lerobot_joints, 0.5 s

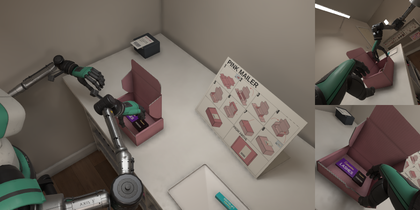R joints 89 23 -79 100 45 -83 67, 554 30 897, 2 0 -100, 99 14 2, 65, tips 15 7 125, 21 87 125, 4 87 125, -13 88 122, -27 88 109. L joints 20 51 2 92 126 -68 -73, 523 276 907, 29 -63 -72, -31 65 -69, 41, tips 15 -19 125, 21 -75 126, 4 -75 125, -12 -76 122, -28 -78 109. Torso joints 190. Base. Camera 227 -647 1820, 38 55 -75, 81 -59 -2
{"right_j1.pos": 88.9, "right_j2.pos": 22.8, "right_j3.pos": -78.9, "right_j4.pos": 100.2, "right_j5.pos": 45.1, "right_j6.pos": -83.1, "right_j7.pos": 66.8, "right_grip.pos": 68, "right_thumb_x.pos": 15.1, "right_thumb_y.pos": 6.8, "right_thumb_z.pos": 124.6, "right_index_x.pos": 21.3, "right_index_y.pos": 87.3, "right_index_z.pos": 125.4, "right_middle_x.pos": 3.7, "right_middle_y.pos": 86.9, "right_middle_z.pos": 125.3, "right_ring_x.pos": -12.7, "right_ring_y.pos": 88.3, "right_ring_z.pos": 121.8, "right_little_x.pos": -27.0, "right_little_y.pos": 88.3, "right_little_z.pos": 109.5, "left_j1.pos": 19.9, "left_j2.pos": 50.9, "left_j3.pos": 2.4, "left_j4.pos": 91.7, "left_j5.pos": 126.0, "left_j6.pos": -67.9, "left_j7.pos": -73.0, "left_grip.pos": 43, "left_thumb_x.pos": 15.3, "left_thumb_y.pos": -18.7, "left_thumb_z.pos": 124.7, "left_index_x.pos": 21.2, "left_index_y.pos": -75.0, "left_index_z.pos": 125.5, "left_middle_x.pos": 3.6, "left_middle_y.pos": -75.4, "left_middle_z.pos": 125.3, "left_ring_x.pos": -12.3, "left_ring_y.pos": -75.7, "left_ring_z.pos": 121.7, "left_little_x.pos": -27.5, "left_little_y.pos": -78.1, "left_little_z.pos": 109.1, "t1.pos": 190.1, "forward.pos": 0.0, "left.pos": 0.0, "turn_left.pos": 0.0}

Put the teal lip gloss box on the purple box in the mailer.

{"right_j1.pos": 86.6, "right_j2.pos": 47.1, "right_j3.pos": -74.3, "right_j4.pos": 113.6, "right_j5.pos": 56.7, "right_j6.pos": -72.0, "right_j7.pos": 45.5, "right_grip.pos": 69, "right_thumb_x.pos": 15.1, "right_thumb_y.pos": 6.4, "right_thumb_z.pos": 124.5, "right_index_x.pos": 21.2, "right_index_y.pos": 87.8, "right_index_z.pos": 125.4, "right_middle_x.pos": 3.7, "right_middle_y.pos": 86.3, "right_middle_z.pos": 125.3, "right_ring_x.pos": -12.7, "right_ring_y.pos": 88.4, "right_ring_z.pos": 121.8, "right_little_x.pos": -27.3, "right_little_y.pos": 89.9, "right_little_z.pos": 109.4, "left_j1.pos": 19.8, "left_j2.pos": 50.9, "left_j3.pos": 2.3, "left_j4.pos": 91.6, "left_j5.pos": 125.9, "left_j6.pos": -67.9, "left_j7.pos": -73.1, "left_grip.pos": 43, "left_thumb_x.pos": 15.4, "left_thumb_y.pos": -18.5, "left_thumb_z.pos": 124.7, "left_index_x.pos": 21.2, "left_index_y.pos": -74.8, "left_index_z.pos": 125.5, "left_middle_x.pos": 3.7, "left_middle_y.pos": -75.5, "left_middle_z.pos": 125.3, "left_ring_x.pos": -12.2, "left_ring_y.pos": -75.3, "left_ring_z.pos": 121.7, "left_little_x.pos": -27.6, "left_little_y.pos": -78.3, "left_little_z.pos": 109.1, "t1.pos": 191.0, "forward.pos": 0.1, "left.pos": -0.1, "turn_left.pos": 0.0}
